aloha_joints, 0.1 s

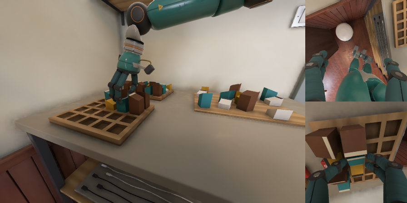R joints 111 62 -88 102 -83 61 113, 536 -99 870, 12 25 -96, -64 76 12, 44, tips 0 -31 145, 12 30 147, -12 30 147. L joints 126 91 -59 136 -51 100 11, 300 220 1074, 1 0 -100, 38 -93 0, 126, tips 0 75 145, 12 -74 147, -12 -74 147. Torso joints 409. Base. Head -26 20. Camera 183 -41 978, 85 -41 -34, -44 -90 0
[2.192, 1.590, -1.036, 2.366, -0.889, 1.749, 0.194, 1.00, 0.000, 0.075, 0.145, 0.012, -0.074, 0.147, -0.012, -0.074, 0.147, 1.944, 1.078, -1.538, 1.774, -1.444, 1.068, 1.980, 0.35, 0.000, -0.031, 0.145, 0.012, 0.030, 0.147, -0.012, 0.030, 0.147, 0.409, 0.000, 0.000, 0.000, -0.451, 0.348]

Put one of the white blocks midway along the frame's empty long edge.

[2.192, 1.591, -1.036, 2.367, -0.889, 1.749, 0.194, 1.00, 0.000, 0.075, 0.145, 0.012, -0.074, 0.147, -0.012, -0.074, 0.147, 1.951, 1.081, -1.533, 1.775, -1.437, 1.077, 1.979, 0.36, 0.000, -0.032, 0.145, 0.012, 0.030, 0.147, -0.012, 0.031, 0.147, 0.409, 0.000, 0.000, 0.000, -0.451, 0.348]
